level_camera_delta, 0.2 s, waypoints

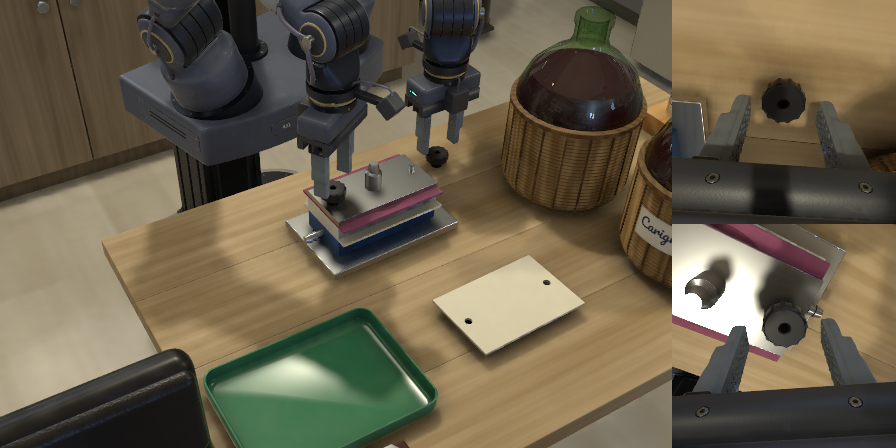R -5 708 936, 0 100 0, -47 0 -88, 55. L 163 786 1135, 0 100 0, 85 0 52, 50. Camera 835, 0 65 76, 100 0 0

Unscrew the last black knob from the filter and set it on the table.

R499518500 L500460499
